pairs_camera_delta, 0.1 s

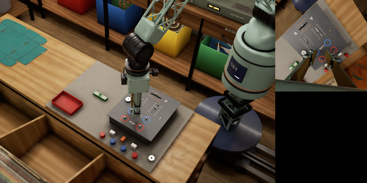R -9 72 1312, -3 66 75, 13 74 -66, 40. Base. Camera 1154, 4 -66 -75

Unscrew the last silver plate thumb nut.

position x=-7 y=-15 z=+13 rotation rx=-0.2 ry=+12.6 rz=+14.2 | base forward=+0 left=+0 turn_left=+0.0
